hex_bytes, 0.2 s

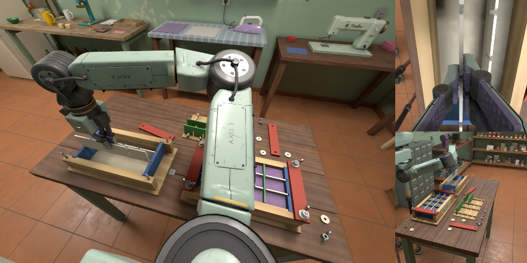R -292 405 317, 0 100 0, 25 0 97, 3. Base. Camera 547, 0 74 68, 100 0 0

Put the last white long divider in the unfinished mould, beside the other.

80080383280A7EF80EFFF800800800
